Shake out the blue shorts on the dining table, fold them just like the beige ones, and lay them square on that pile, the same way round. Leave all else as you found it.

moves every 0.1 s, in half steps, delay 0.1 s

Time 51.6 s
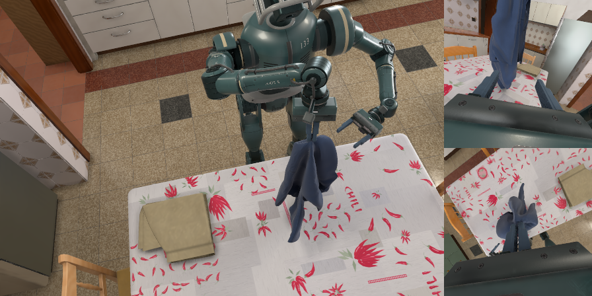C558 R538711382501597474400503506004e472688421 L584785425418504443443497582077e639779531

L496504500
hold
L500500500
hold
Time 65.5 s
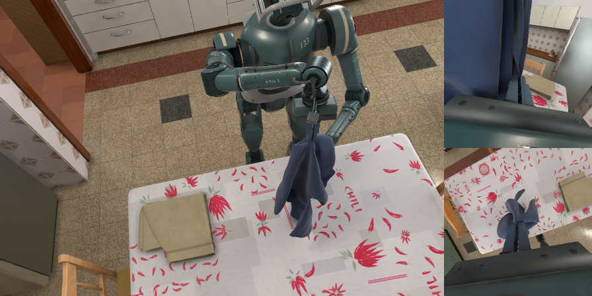C558 R538711382501596474400501499004e472686422 L524793388424500435435500576003e608797486

hold
hold
hold
hold
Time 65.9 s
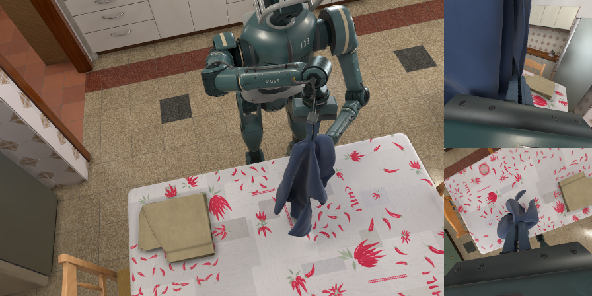C558 R538711382501596474400501499004e472686422 L524793388424500435435500576003e608797486

hold
hold
hold
hold
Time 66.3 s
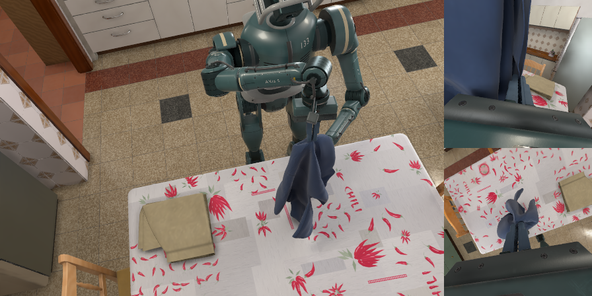C558 R538711382501596474400501499004e472686422 L524793388424500435435500576003e608797486

hold
hold
hold
hold
hold
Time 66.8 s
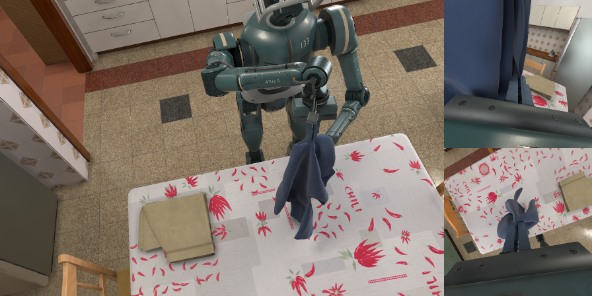C558 R538711382501596474400501499004e472686422 L524793388424500435435500576003e608797486

hold
hold
hold
hold
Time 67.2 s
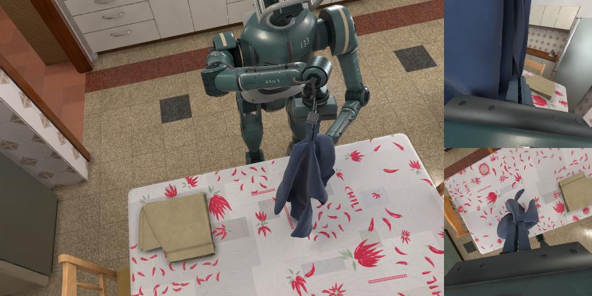C558 R538711382501596474400501499004e472686422 L524793388424500435435500576003e608797486

hold
hold
hold
hold
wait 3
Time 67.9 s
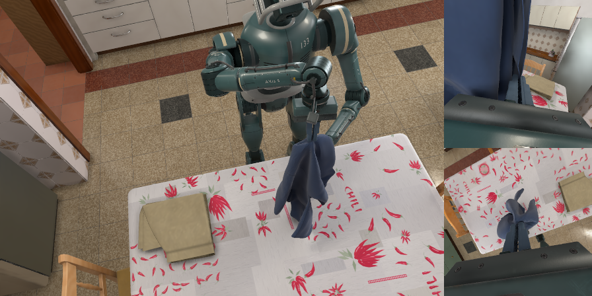C558 R538711382501596474400501499004e472686422 L524793388424500435435500576003e608797486

hold
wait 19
R496498500501506498500 L515492510500500493500e537482495
R489500498500512496500 L531482522498500484500e562470497
R487500499500516496500 L536476526497500482500e548480510
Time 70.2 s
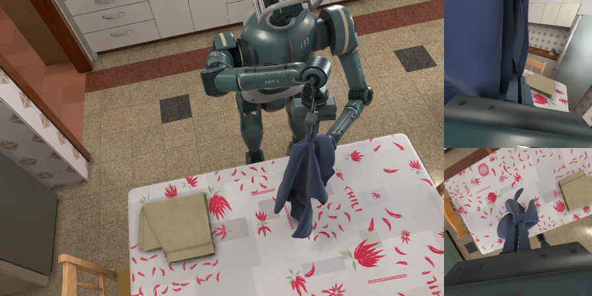C558 R538711382501597474400502502004e472686422 L526792389424503435435503576003e611795485

R487500499500518496500 L534476524499500480500e526494522
R485498497500518496500 L536478521500500478500
R485500497499518494500 L539476520500500478500
R484502499499520494500 L541474522498500477500
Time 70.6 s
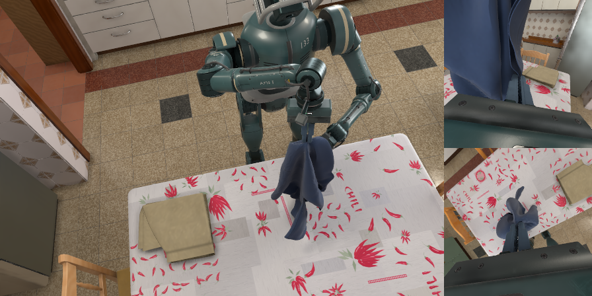C558 R534711381501597474401505516004e469686422 L535787394426514435436514576003e619792489

R482500498500520496500 L542472520498500477500
R482500498500522496500 L543470518499500476500
R482502498499524494500 L545468519498498473500
R482502498500524493500 L546468518497498472500
